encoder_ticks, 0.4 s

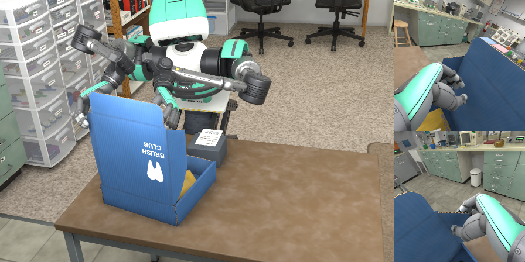R joints 148 22 -112 83 68 -80 146, 742 -101 283, 68 27 -69, 35 -94 -2, 19, tips 15 29 125, 21 60 124, 4 67 126, -12 67 122, -28 66 109. L joints 115 27 -71 90 30 -92 136, 747 96 292, 76 -33 -56, -40 -91 -1, 17, tips 15 -29 124, 21 -60 125, 4 -64 125, -13 -65 122, -28 -67 109. Torso joints 79. Base. Camera 1814 587 926, -83 -27 -49, -29 96 -5
3728,2304,772,2995,2816,1143,3713,19,15,29,125,21,60,124,4,67,126,-12,67,122,-28,66,109,3357,2359,1241,3070,2395,997,3592,17,15,-29,124,21,-60,125,4,-64,125,-13,-65,122,-28,-67,109,79,0,0,2048

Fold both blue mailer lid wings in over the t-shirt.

3725,2297,775,2987,2817,1142,3711,19,15,30,125,21,63,125,4,65,126,-12,67,122,-28,66,109,3357,2353,1241,3064,2394,998,3591,19,15,-29,124,21,-64,125,4,-64,125,-13,-64,122,-28,-67,109,79,0,0,2048
